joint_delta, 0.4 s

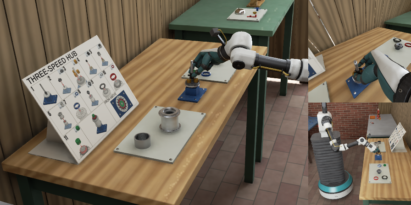R joints 14 39 94 11 -55 91, 575 -498 95, 65 25 -72, 38 -93 2, 14, tips 15 26 125, 16 65 126, 7 45 64, -10 42 57, -22 41 51. Torso joints 307. Base. Camera 428 1012 735, 18 -88 -45, -98 -17 -6

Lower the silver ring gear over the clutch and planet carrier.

R473546543525485531525t500483500i499520500m499499508r500499505l501498507 B500500500
